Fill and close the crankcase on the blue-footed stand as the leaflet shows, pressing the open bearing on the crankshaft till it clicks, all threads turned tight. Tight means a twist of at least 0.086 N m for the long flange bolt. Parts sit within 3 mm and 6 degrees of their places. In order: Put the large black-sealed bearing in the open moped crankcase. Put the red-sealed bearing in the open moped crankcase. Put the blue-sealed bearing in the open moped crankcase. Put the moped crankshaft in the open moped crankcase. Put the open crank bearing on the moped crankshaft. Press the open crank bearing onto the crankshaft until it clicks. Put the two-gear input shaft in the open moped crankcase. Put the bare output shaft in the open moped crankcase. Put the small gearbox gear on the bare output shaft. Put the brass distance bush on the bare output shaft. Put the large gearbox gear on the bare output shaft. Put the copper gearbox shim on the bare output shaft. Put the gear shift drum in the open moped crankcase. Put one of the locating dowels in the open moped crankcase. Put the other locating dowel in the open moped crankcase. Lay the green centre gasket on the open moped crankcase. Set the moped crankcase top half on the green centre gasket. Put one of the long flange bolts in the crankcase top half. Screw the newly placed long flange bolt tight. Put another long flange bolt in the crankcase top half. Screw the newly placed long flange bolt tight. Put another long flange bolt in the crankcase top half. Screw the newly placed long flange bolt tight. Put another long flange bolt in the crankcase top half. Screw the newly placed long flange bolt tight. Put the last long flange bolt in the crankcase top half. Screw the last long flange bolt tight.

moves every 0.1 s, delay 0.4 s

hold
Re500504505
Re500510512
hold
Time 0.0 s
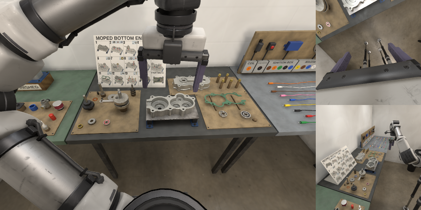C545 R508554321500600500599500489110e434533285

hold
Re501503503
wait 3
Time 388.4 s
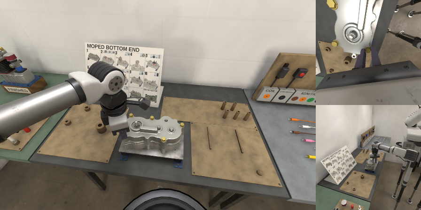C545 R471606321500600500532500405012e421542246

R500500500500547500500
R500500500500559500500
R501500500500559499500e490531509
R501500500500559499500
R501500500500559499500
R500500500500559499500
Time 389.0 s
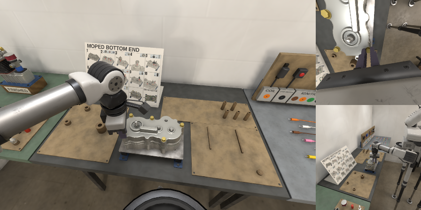C545 R471606321500600500502500400012e419546247

R500500500500559499500e497515504
R500500500500559499500e499506502
R500500499501559499500e500500497
R500500499501559499500e500502498
R500500499500559499500e499505500
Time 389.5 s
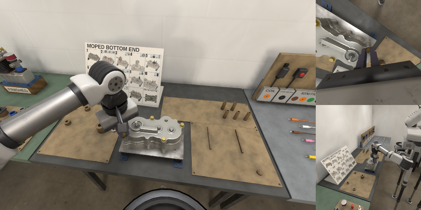C545 R471606321500600500414500448012e415560252

R500500500500559499500e500501501
R500500500500559499500e500501501
R500500500500559499500e501496499
R500500500500559500500e500500500
R500500500500559500500e500497499
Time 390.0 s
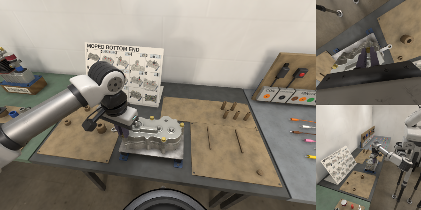C545 R471606321500600500412500548012e415562252

R500500500500559500500
R500500500500559499500e499501499
R500500500500559499500e500502501
R500500500501558499500e501495497
R500500500501559499500e500501499
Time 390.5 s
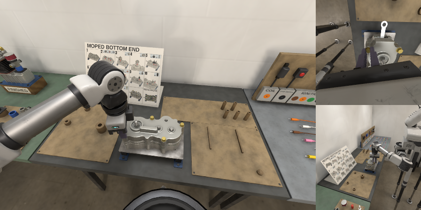C545 R471606321500600500498500600012e415561252

R500500500501559500500e501495498
R500500500500557500500e500500501
R500500500500548500500
R500500500500536499510
R500499500500520499509
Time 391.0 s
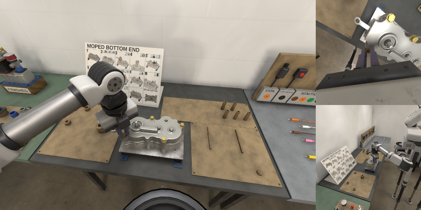C545 R471606321501600500585500553012e415562252

R500499500500508500500
hold
hold
hold
R500501500500496500500
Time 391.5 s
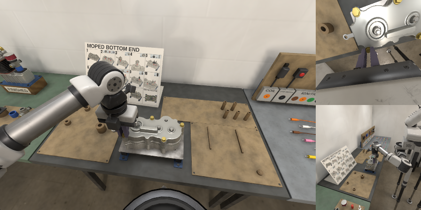C545 R471606321500600499598499482012e414565253

R500501500500476500500
R500500500500455500500
R500500500500444500500e504475490
R500500500500441500500
R500500500499441500500
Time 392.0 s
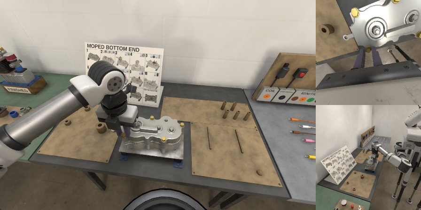C545 R471606321500600500598500482021e415565253

R500500500499441500500
R500500500500441501500
R500500500500441501500e505485496
R500500500500441500500e502494498
R500500500500441500500e499502500
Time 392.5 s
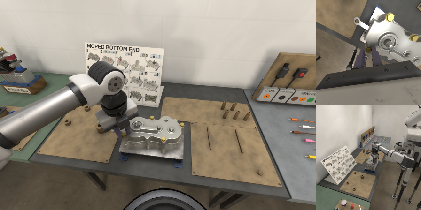C545 R471606321501600500574500567021e417554249

R500500500499441500500e501498500
R500500500499441500500e500500500
R500500500500441501500e499503500
R500499500500441501500e499501499
R500500500500441501500e500500500
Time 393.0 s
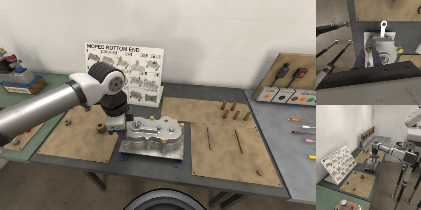C545 R471606321500600500479500598021e419547247

R500500500500441500500e501497498
R500500500500441500500e499503500
R500500500499441500500e501497499
R500500500499441501500e500500501
R500500500499441501500e500499500
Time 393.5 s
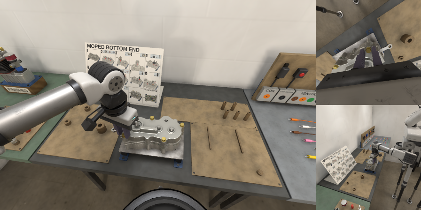C545 R471606321500600500409500540021e419547247

R500500500500441501500e499502500
R500500500500441501500e498503500
R500500500500441500500e500501500
R500500500500443500500e501499500
R500500500499452500500e500501501
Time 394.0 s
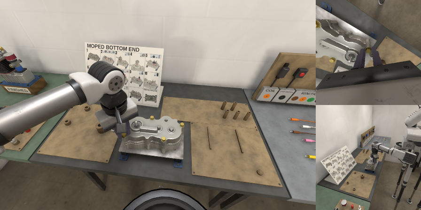C545 R471606321500600500426500433021e419547247

R500500500499464500500
R500500500500480500500
hold
hold
R500500500500500500479
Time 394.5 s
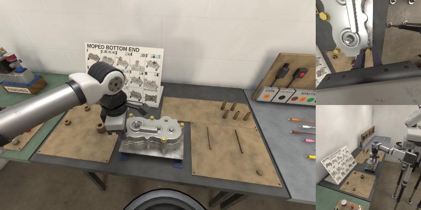C545 R471606321500600500515500401021e419547247

hold
hold
hold
hold
hold
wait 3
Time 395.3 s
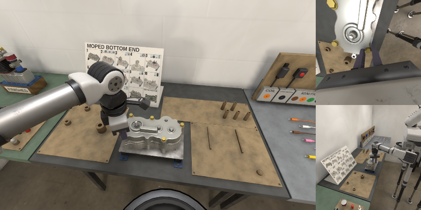C545 R471606321501600500532500405021e419546247

hold
R500500500500523500500e495514505
R500500500500546500500
R500500500500558500500
R500500500500559500500
R500500500500559499500
R500500500500558499500
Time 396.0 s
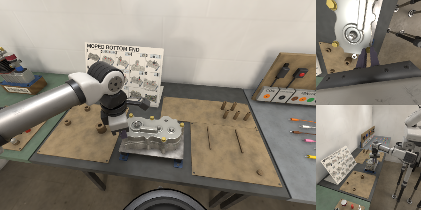C545 R471606321500600500522500403012e418548247

R500500500500558499500e498512504
R500500500501558499500e499509502
R500500500501558499500e500503500
R500500500501558499500e500503500
R500500500500559499500e500497498
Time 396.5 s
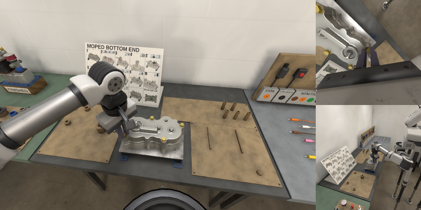C545 R471606321500600499428500431012e415561251

R500500500500559499500e500499499
R500500500500558499500e499505501
R500500500500558499500e500502501
R500500500500558499500e500500500
R500500500500559499500e501495499
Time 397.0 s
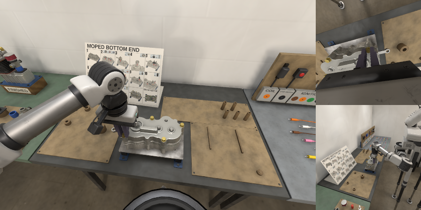C545 R471606321500600500404500526012e415562252

R500500500500559499500e500500500
R500500500501558499500e501497498
R500500500501558499500
R500500500501559499500e500501499
R500500500500559500500e500501502
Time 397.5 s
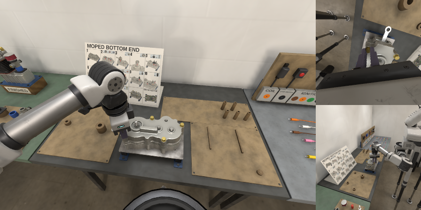C545 R471606321500600499473501596012e415562252

R500500500500558500500e501493499
R500500500501558500500e500501500
R500500500501557499500e500500498
R500500500500548499500e500498498
R500500500500537500500
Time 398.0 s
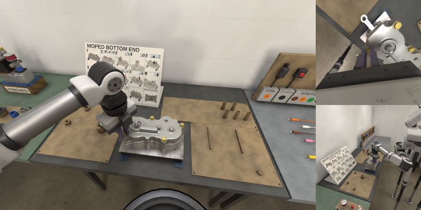C545 R471606321500600500569500572012e415562252

R500500500500521500500
R500500500500509500500
hold
hold
R500500500500500500510
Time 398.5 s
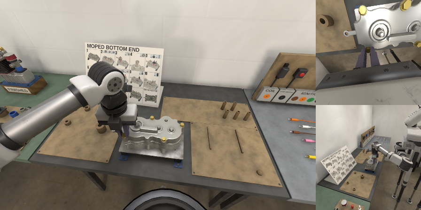C545 R471606321500600500600500493013e415562252

hold
hold
hold
hold
hold
R500492500
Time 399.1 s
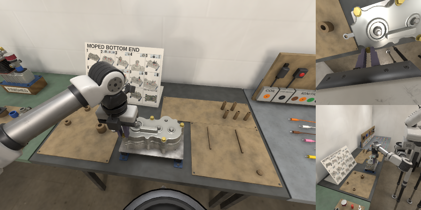C545 R471606321500600500599500486019e415563252

R500482500500500500506
R500472500
R500466500500500500513
R500461500e505478500
R499460501500500500517
R500467501
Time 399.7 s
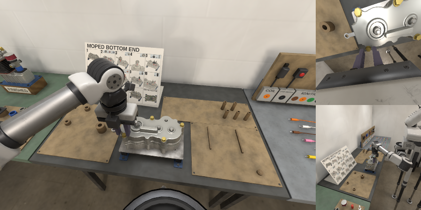C545 R471603321500600500599500486023e415561252

R500477500
R500488500
hold
hold
hold
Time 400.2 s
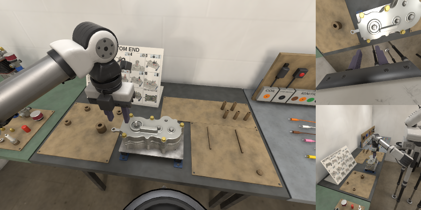C545 R471584321500600500599500486040e417552253

hold
hold
hold
hold
hold
